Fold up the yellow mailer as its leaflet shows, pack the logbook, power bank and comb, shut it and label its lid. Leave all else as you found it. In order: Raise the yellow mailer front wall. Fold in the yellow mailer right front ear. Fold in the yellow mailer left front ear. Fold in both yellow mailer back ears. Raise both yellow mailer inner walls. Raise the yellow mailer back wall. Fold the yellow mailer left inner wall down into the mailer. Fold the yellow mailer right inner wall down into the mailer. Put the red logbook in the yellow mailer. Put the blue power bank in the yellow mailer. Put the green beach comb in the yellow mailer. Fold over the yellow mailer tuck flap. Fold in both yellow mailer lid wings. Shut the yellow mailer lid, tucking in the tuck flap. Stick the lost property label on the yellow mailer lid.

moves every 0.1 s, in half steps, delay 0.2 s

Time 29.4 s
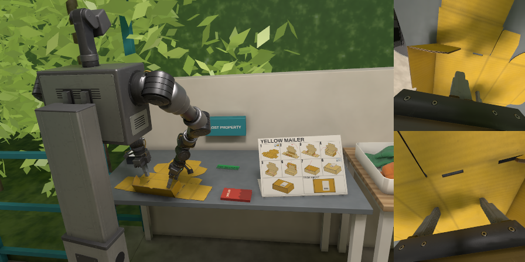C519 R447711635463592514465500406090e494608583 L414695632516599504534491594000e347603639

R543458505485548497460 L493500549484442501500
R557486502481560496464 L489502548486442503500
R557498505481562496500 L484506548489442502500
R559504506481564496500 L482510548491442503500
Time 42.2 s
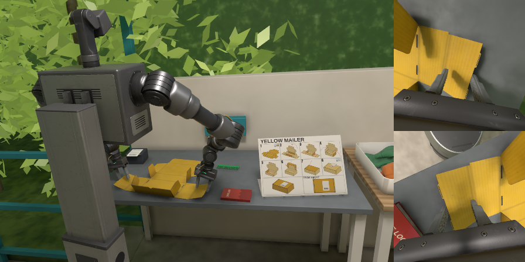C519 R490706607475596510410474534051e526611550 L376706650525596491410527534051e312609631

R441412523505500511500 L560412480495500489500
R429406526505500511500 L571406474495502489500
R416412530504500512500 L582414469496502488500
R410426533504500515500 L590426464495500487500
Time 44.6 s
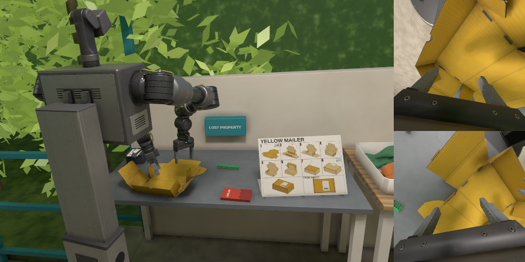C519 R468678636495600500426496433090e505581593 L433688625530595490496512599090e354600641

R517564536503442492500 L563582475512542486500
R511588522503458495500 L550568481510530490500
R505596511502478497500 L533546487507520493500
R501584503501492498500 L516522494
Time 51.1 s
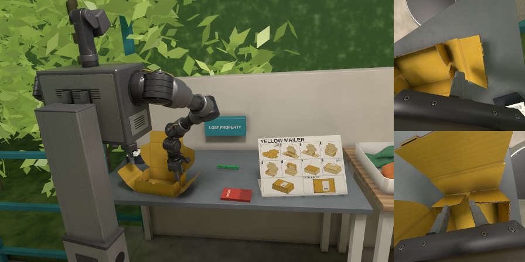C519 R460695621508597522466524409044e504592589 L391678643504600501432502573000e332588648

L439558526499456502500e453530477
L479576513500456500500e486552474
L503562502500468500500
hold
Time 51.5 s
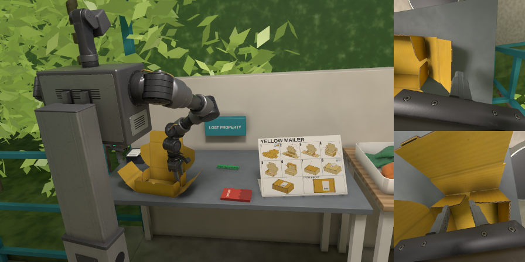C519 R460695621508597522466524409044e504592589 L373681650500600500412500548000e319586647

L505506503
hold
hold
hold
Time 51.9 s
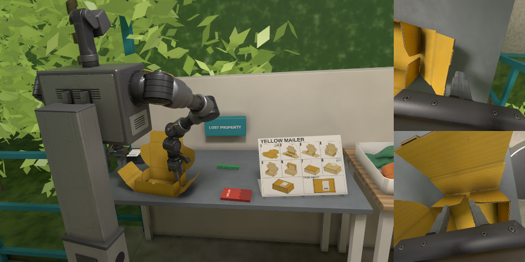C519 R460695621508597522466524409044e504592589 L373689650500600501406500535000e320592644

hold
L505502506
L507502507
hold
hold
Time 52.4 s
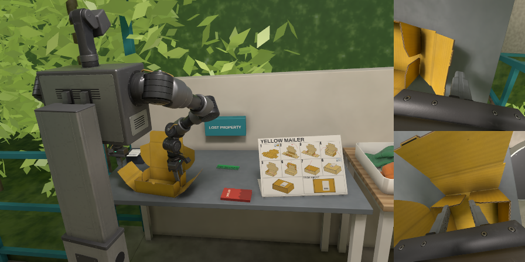C519 R460695621508597522466524409044e504592589 L373689650500600501406500535000e320592644

hold
R503530492488500504496
R503532492481500506500
R502532489477500509500
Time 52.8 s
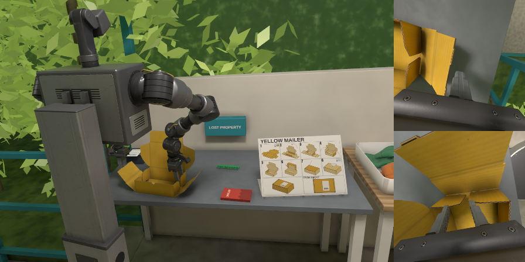C519 R460695621508597522466524409044e504592589 L374689650500600501406500535000e320592644

R503530492478500507500
R505530493484500506500
hold
hold
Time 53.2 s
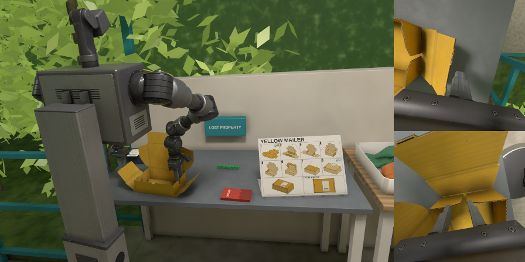C519 R460696620504599512465513407038e503592590 L373689650500600501406500535000e320592644

hold
L516506499497500501500
L529508493
L542502488
L552492485499500502520
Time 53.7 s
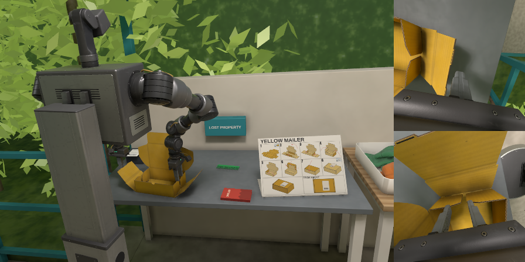C519 R460695620504599511465511407038e503592590 L374689650500600500406500535000e321592644

L560480483
L564474481500500500540
L568478481498500496500
L570486480495500489540
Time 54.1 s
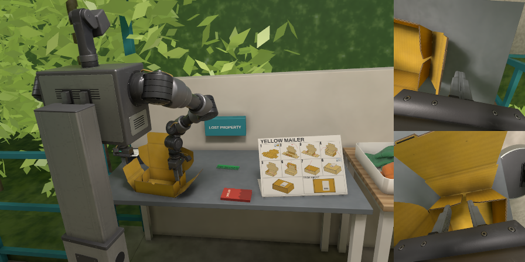C519 R460695620504599511465511407038e503592590 L382688647500600500407500535006e328593645

L568506481492500483527e519510496
L564524481490500479523
L557540483491500477500
R504530498 L552546487493500478494
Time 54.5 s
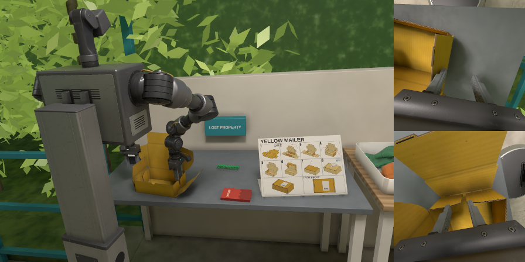C519 R460695620503599511465511407038e503592590 L395685642506600497407507535062e335594645

L546544493500500486500
L541540497508500491482
L536536500519498501500
L526540508527496506500
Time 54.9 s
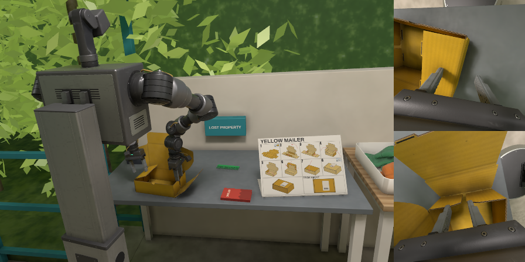C519 R460695620504599510465511407038e503592590 L404692639519598494408520535071e336600642

L518544517535496509500
L507552524541496511500
L502554533543496508500e526528479
L498552535544496503500e518524481
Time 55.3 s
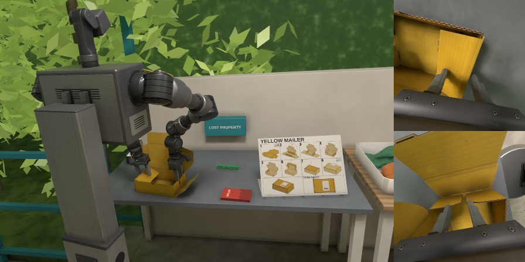C519 R460696620504599511465511407038e503592590 L410699639517598510408513536054e341605639

L492538536536498498500
L487522530525498495462
L488504521514498497500
L495494511506500499460
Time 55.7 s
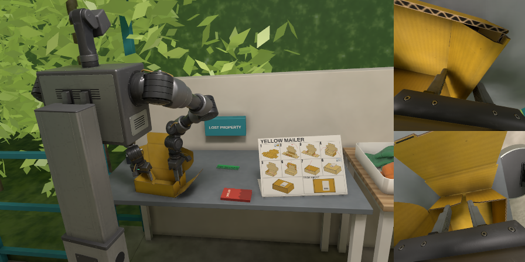C519 R460696620503599510465511407038e503592590 L410708644514592536407501536054e345610635

L501492506500500500460
L494498508501500503472
hold
L498508506
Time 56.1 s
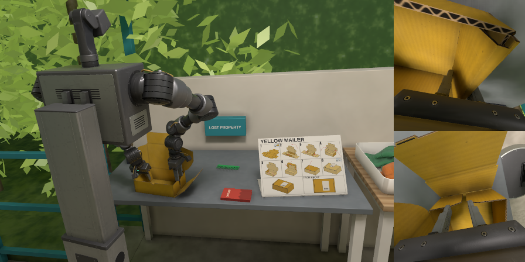C519 R460695620503599511465511407038e503592590 L409707646517589542407501536026e343610635

R501504506500500500500 L501504506
L501502506500498500500
R502504504499500502500
hold
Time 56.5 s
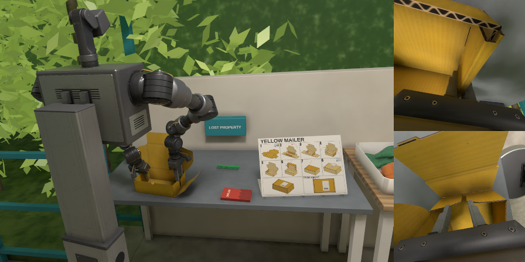C519 R460695620504599511465511407040e503591590 L408706646516589542407500535009e342610635

hold
R500512500
R500514500499500502497
R500518500
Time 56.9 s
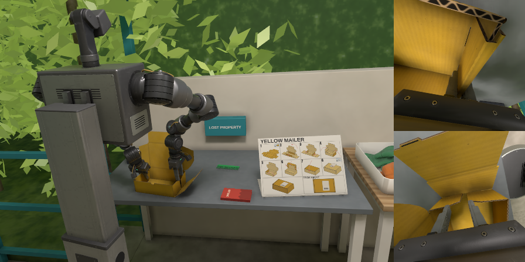C519 R460695621504599511465511407040e503591590 L408706647516589542406500535009e342609636

R500522500500500500494 L502504501
R502522501503500499500 L502506501
R502520501506500499500 L501510503
R502522501507500497500 L501514503
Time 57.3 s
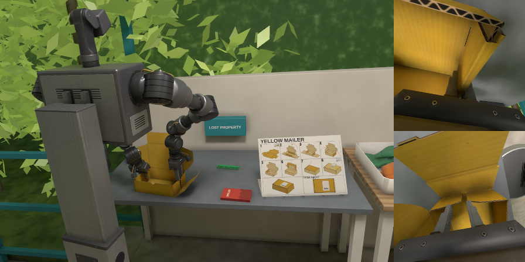C519 R460696621504599511465512407033e503592590 L408706647516589542406500535009e342609635

R503522499507500497500 L501520503
R503522499504500498500 L501526503
L501530503
L501530503
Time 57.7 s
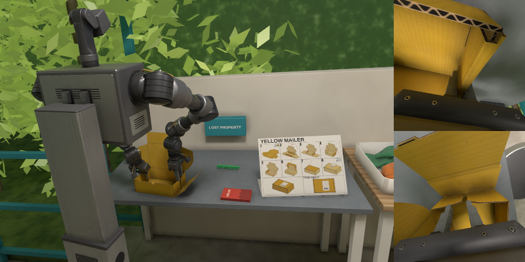C519 R460696621506598517466518408032e503592589 L408707647516589543406500535010e342610635

L499530502
L499530502
L499532502
L499534502500500500500
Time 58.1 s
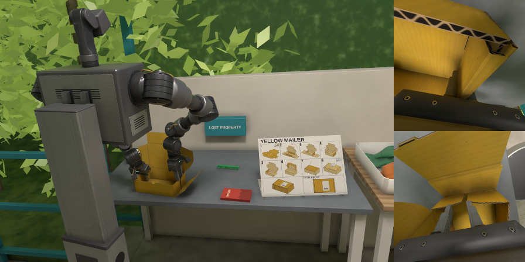C519 R460696621507598518466520408032e503593589 L408710647516589543406500535010e343611634

L499536502
L501536503
R501520498496500502500
hold
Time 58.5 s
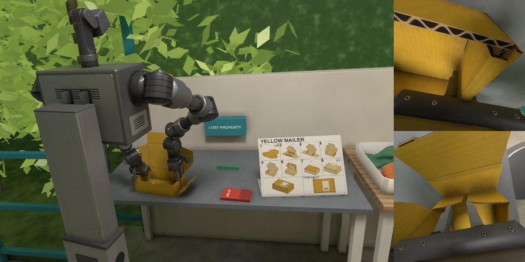C519 R460696621507598519466520408032e503593589 L408710647515590542406500535010e343611634

hold
R503480492492510504468 L499520504
R506440485488522507500e525464505 L499510504504500498495e502498501
R507424476483540510500e531458504 L498506506504500498495
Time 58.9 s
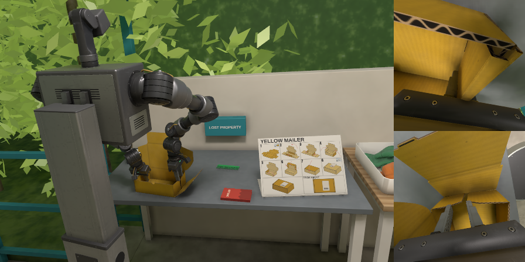C519 R460696621507598519466520408032e503593589 L408711647515590541406500535010e344611634

R510434468481554514500e531466497 L499506504504500498495
R516454462479564513500
R524466468482568512500
R536478479489570509500
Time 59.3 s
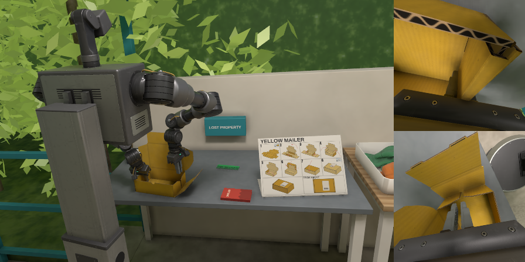C519 R462684616504600509444510417001e508587589 L408711647516590540407500536009e343611635

R549488485494570505500
R554494491497570501500 L499506502506500499500
R559496492498570499500
R563498492500570500500e546496461
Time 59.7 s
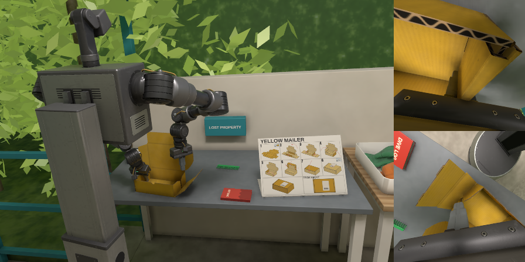C519 R468679612499600500413499450000e516586584 L408711647516590540407500536009e343611634

R571502488500568500500
R585514478500562500500
R591530470500552500500
R565558476500550500500
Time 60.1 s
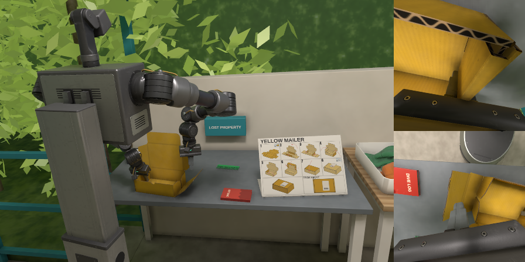C519 R480678610499600500400499495000e525585576 L408711647515590540406500535009e343611634

R527576492500546500500
R499560502500532500500
R495528504
hold
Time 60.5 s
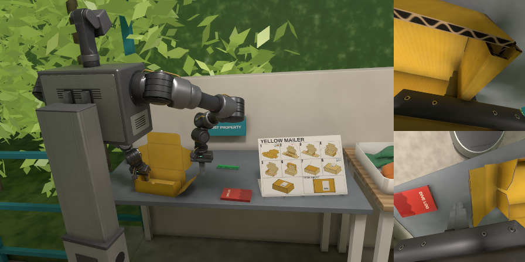C519 R493688605499600500405499530000e531591566 L408711647515590540406500535009e343611634

hold
hold
hold
hold
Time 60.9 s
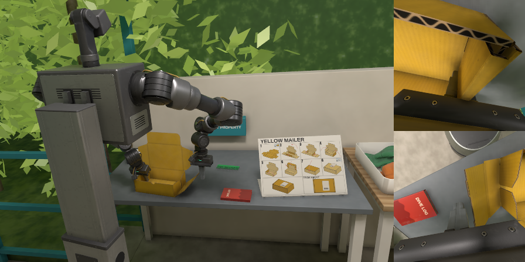C519 R492691606499600500407499536000e529593566 L408711647515590540406500535009e343611634

hold
hold
R485500507
R469498513499500497500
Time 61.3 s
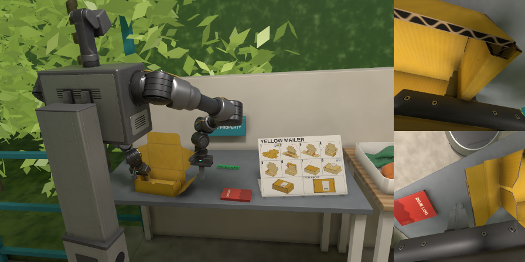C519 R492691606499600500407499536000e529593566 L408711647515590540406500535009e343611634

R449490521e468500536
R441480523501502498520e466496542
R434472525
R437472525500500500540 L501506503
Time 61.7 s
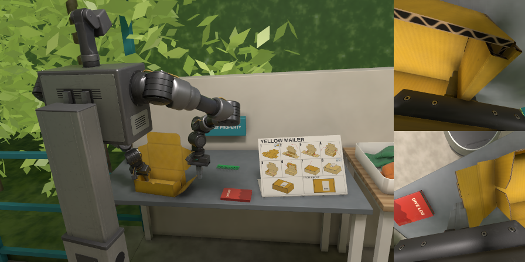C519 R488690607500600500407500536000e526594570 L408711647515590540406500535009e343611634

R437476525501500506500
R434486525504500512540
R434504525506500519527
R437520525507500522523
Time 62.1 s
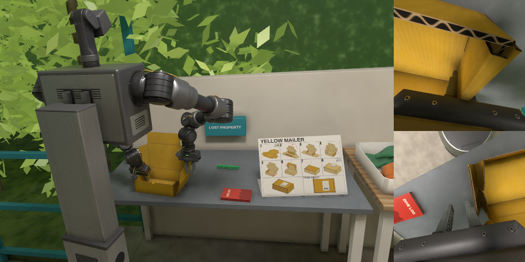C519 R475685612499600501407499536035e520593577 L408711647515590540406500535009e343611634

R444536522507500522500
R452544520508500520494
R459544521511500512500
R468538519514500500488e481524496
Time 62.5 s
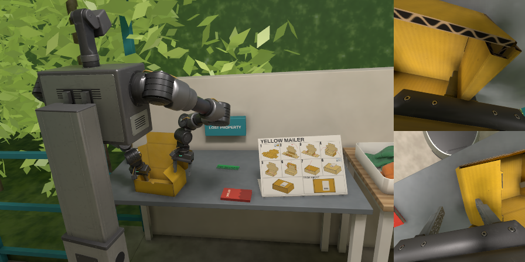C519 R464688617487599505408486536071e516597577 L408711647516590540406500535009e343611635

R474534521516502487500
R484538520517504478500
R497542522520504470500
R511546520524504465500
